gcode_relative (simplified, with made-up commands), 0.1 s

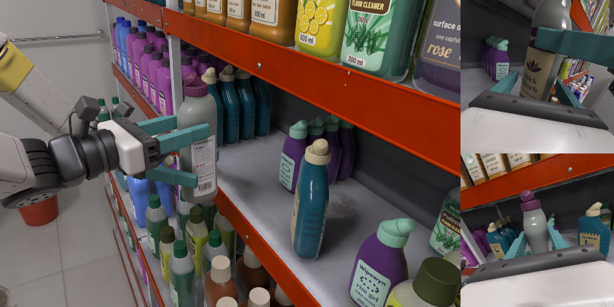R 531 267 186, 90 43 0, 43 -90 0, 52. L 548 266 101, 84 -54 -4, -54 -84 0, 90. Camera 467 -283 431, 21 85 -48, 97 -23 2

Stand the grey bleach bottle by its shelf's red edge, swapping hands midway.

T1 G91 G1 X0.0 Y0.0 Z0.0 A0.0 B0.0 C0.0 S42.3
T2 G91 G1 X1.9 Y-0.8 Z0.0 A0.0 B0.0 C0.0 S50.0
